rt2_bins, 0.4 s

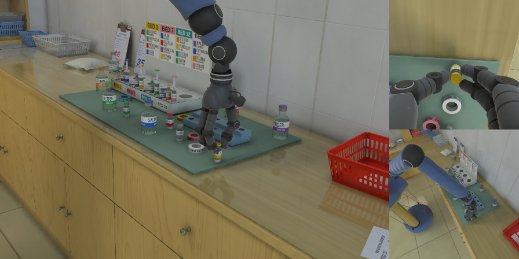R 40 -1042 67, 1 -1 -100, -74 67 -2, 17, tips 0 -19 177, 15 20 178, -15 21 178. Base. Camera -1157 -1157 544, 93 14 -34, 17 -99 4

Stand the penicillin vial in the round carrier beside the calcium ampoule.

0 128 128 128 128 128 128 255 128 130 127 128 127 128 128 127 128 128 128 128
